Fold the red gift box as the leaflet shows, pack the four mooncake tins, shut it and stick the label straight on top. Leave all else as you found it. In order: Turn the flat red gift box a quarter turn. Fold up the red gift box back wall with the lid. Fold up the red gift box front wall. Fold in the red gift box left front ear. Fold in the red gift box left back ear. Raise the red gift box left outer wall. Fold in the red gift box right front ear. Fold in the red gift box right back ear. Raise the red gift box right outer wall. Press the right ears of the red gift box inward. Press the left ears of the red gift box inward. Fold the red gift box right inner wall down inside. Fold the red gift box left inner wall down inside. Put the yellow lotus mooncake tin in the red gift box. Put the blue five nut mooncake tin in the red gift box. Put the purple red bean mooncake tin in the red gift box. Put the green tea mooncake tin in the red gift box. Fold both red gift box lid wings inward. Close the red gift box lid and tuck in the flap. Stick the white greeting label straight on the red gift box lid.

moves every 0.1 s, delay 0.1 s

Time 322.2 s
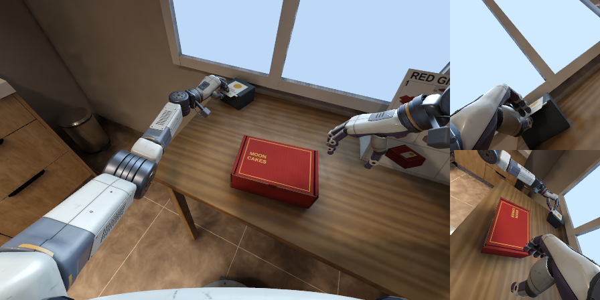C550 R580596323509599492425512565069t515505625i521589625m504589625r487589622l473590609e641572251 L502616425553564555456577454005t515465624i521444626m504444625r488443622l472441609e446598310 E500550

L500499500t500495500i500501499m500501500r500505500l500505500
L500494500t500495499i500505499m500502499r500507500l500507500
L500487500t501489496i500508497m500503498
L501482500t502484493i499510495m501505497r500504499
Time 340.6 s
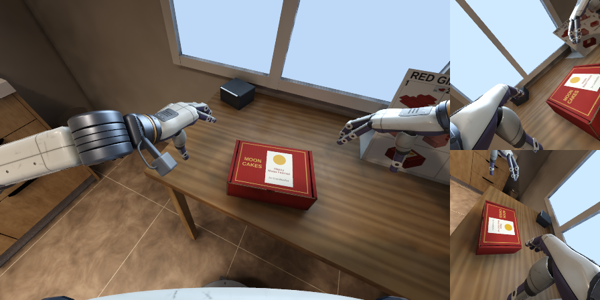C550 R585589320500600500431500572096t515488623i521605624m504607625r487607622l472604602e641576242 L485589333525591534446542427096t515512623i521395624m504394626r488393621l472396602e380576286 E500550

hold
hold
hold
R500500501
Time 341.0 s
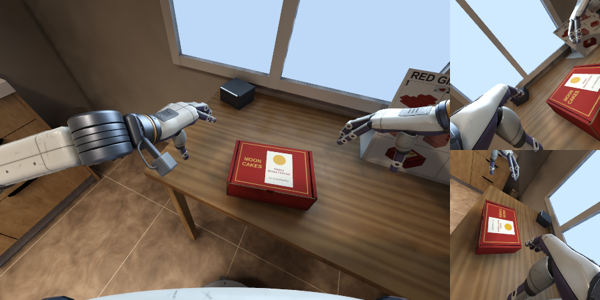C550 R585589320500600500431500572096t515488623i521606624m504607625r487607622l472604602e641576242 L485588333525591534446542427096t515512623i521395624m504394626r488393621l472396602e380576286 E500550

hold
hold
hold
hold
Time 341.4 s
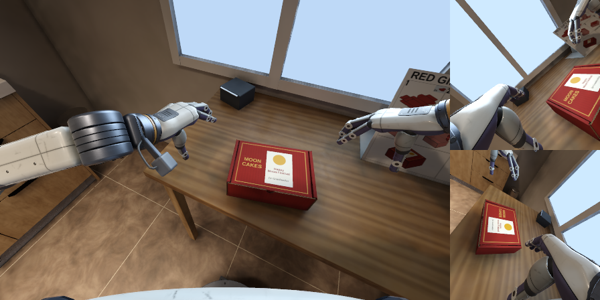C550 R585589320500600500431500572096t515488623i521605624m504607625r487607622l472604602e641576242 L485588333525591534446542427096t515512623i521395624m504394626r488393621l472396602e380576286 E500550

R500500500
hold
hold
hold
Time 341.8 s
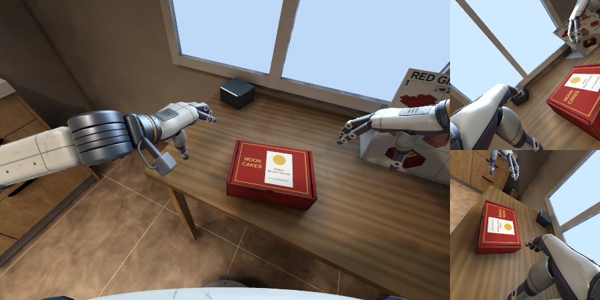C550 R585589320500600500431500572096t515488623i521606624m504607625r487607622l472604602e641576242 L485588333525591534446542427096t515512623i521395624m504394626r488393621l472396602e380576286 E500550

hold
hold
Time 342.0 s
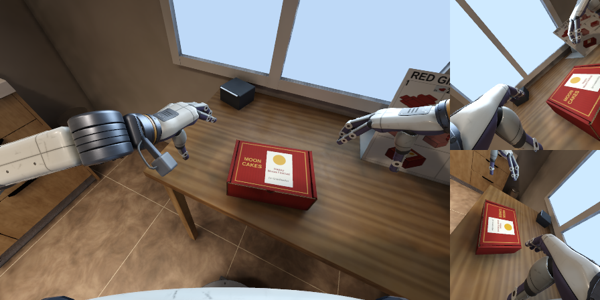C550 R585589320500600500431500572096t515488623i521606624m504607625r487607622l472604602e641576242 L485588333525591534446542427096t515512623i521395624m504394626r488393621l472396602e380576286 E500550

hold
hold
hold
hold
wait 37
done
